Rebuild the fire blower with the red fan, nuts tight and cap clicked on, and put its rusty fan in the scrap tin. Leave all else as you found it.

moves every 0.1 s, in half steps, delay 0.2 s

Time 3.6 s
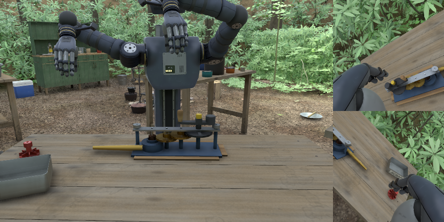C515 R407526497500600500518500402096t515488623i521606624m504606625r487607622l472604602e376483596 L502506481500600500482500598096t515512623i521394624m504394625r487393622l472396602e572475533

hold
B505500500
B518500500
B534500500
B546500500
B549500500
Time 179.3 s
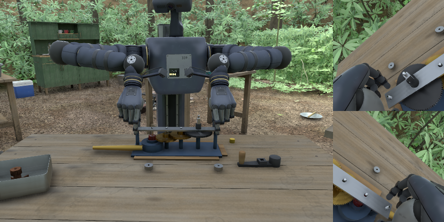C515 R473567448500600500498500400028t515517624i516576626m506545569r490541560l478540556e398509500 L539567445500600500503500600027t514482624i515423625m506457570r490459561l478460555e611516509

Rm500499503r500500502l501499503 Lm500500502r500500502l500500502
Rr500500502 Lm500500501r500500502
Rm500500501l500500501 Ll501500501
Rr500500502 Lr500500501l501500501
R500494500 L500494500
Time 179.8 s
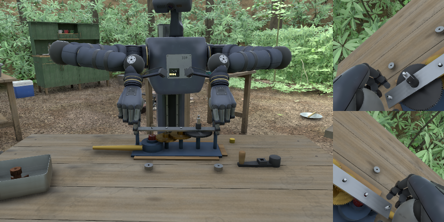C515 R473567448500600500498500400028t515517624i516576626m506543574r490541565l479539559e398509500 L539567445500600500503499600028t514482624i515423625m506457574r490460565l478460559e611516509

R500478500 L500480500
R500464496500498500500t500502500i500498500 L499466496500496500500i500501500l500501501
R504462483500486500500t500507499i500493499m500500499r500500499 L497462480500486500500t501495500i501506499r500500499l500501500
R509472473500476500500t500501500i500498500m500500501r499500500 L495474463500478500500t501500500i500501500r501500500
R511488462500470500500t499500500m500500501e504490499 L494498449500470500500t501494499i501506499m500500499r500500499
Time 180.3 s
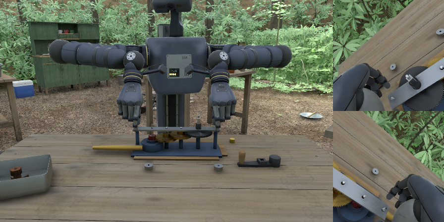C515 R474562447500600500499500400026t515518624i516575626m506544574r491541566l479539559e397507500 L539562445500600500501500600027t514482624i515424625m506457574r490460566l478461560e609513508

R514504458500466500500i499502500 L491518443500466500500t500499500i500501500m500500501r500500501
R514514458500466500500 L493530441499464498500t500494499i500506499m500500499r500500499l501499499
R514520458499464498500 L493534441499464498500t499502501i499498501m500500501r500500501l501500500
R515522456499462498500 L493538441500462500500t500503501
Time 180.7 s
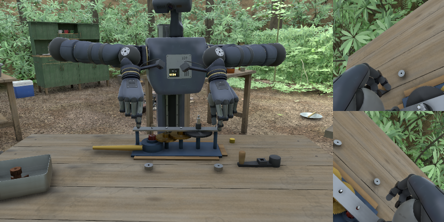C515 R476561439500600501522501402024t515520624i515574625m506543575r490541566l479539559e399506499 L537563434500600501479499598021t515478624i516428625m506457574r490460566l478461559e598514502

R515524454500462500500 L493540441498462501500l500500501
R515526454500462500500 L493540441497464499500i500499500
R515526456499462498500 L493540447499468498500
R515526456497462499500 L494536462499476498500
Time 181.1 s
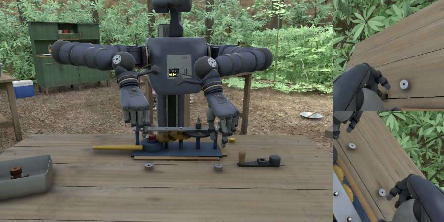C515 R480566430500600501548501412024t515520624i515574625m506544575r490541566l479539559e402510495 L536571421500600501453499588024t515480624i515426626m506457574r490460566l479461560e582518497

R513528456498464501500 L496530478498486501500
R514530458500464500500 L500516489498494501500
R514532463500468500500e535524474
R511534472497476499500e526522479
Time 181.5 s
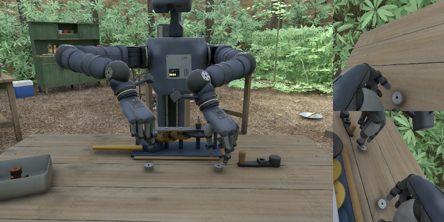C515 R483571420500600501570501428024t515520624i515574625m506544575r490541566l479539559e409515490 L535578413500600501440499580024t515480625i515426626m506457574r490460566l479461560e571522496

R506530483497484499500
hold
R502502499
hold
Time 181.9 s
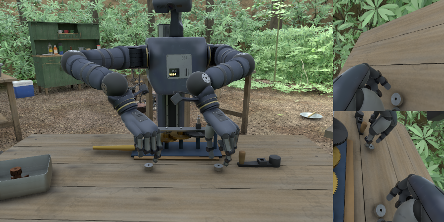C515 R485578415500600501580500440024t515520624i515574625m506544575r490541566l479539559e414518487 L535578413500600501440500580024t515480625i515426626m506457574r490460566l479461560e571522496

hold
R500510500 L500510500
R500518500 L502518499
R500522500 L502522499
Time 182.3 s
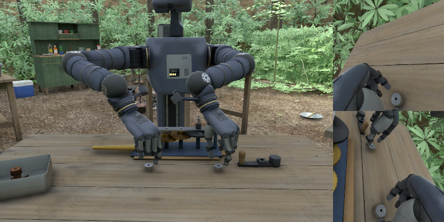C515 R485578415500600501580500440024t515520624i515574625m506544575r490541566l479539559e414519487 L535578413500600500440500580024t515480625i515426626m506457574r490460566l479461560e571522496

R500520500t500504500i500496500 L502520499t500495500i500505500
R500518500t500512500i500488500 L500516500t500487500i500513500
R500512500t500512500 L500512500t500487500i500513500
R500506500t501511500i501489500 L500508500t500494500i500504500
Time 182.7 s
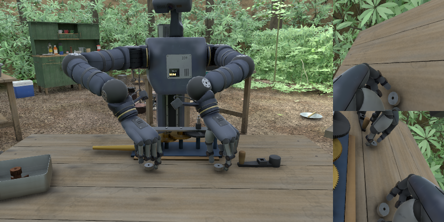C515 R485583415500600501580500440021t515522624i515572625m506544575r490541566l479539559e414521487 L535583413500600501440500580020t515478625i515429626m506457574r490460566l479461560e571525496

Rt501503499i501496499m500500499 Lt500495498i501506498m500500499r500500499l500500499
Rt501508497i502490496m500500497r500500497l500501498 Lt501489496i502513495m500500497r500500497l500500497
Rt502515495i503484494l501500497 Lt502484494i503518493l501500497
Rt501516495i502485495m500500497r500500497l501501497 Lt502483495i503516495m500500497r500500497
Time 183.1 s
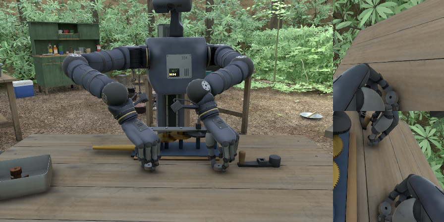C515 R485584415500600501580500440010t515529625i515564626m506544574r490541566l479539559e414521487 L535584413500600500440500580010t515471625i515436626m506456574r490460566l479461559e570525496

Rt502517495i502485495m500500497r500500497l501501498 Lt502482495m500500497r500500497l501499497
Rm500500497l501500498 L500498500i502515495m500500497r500500497
R500492500m500500497r500500497l500500498 L500492500m500500497r500500497l500500498
R501482502500498500500 L500484500500498500500t502483495m500500497r500500497l500500498
